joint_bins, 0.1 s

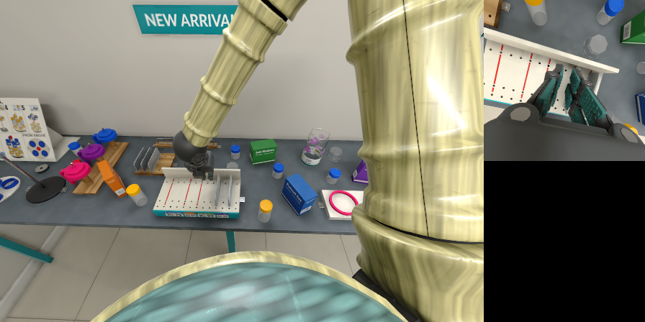R joints 140 5 37 130 -92 -41 -54, 581 -11 149, 35 -11 -93, -30 -95 0, 15. Torso joints 653. Base. Camera 126 -21 682, 66 -18 -73, -26 -96 0

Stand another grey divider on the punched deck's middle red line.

124 125 130 118 135 126 120 34 129 128 128 128
